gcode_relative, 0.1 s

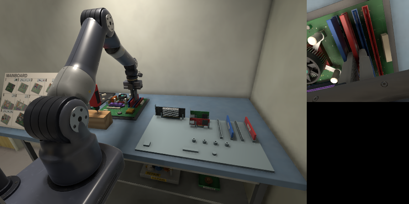R 621 49 50, 1 2 -100, 2 -100 -2, 8. Base. Camera -183 -334 424, 86 28 -42, 27 -96 -7

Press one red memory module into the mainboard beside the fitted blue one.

G91 G1 X0.0 Y0.0 Z0.0 A0.0 B0.0 C0.0 S9.2
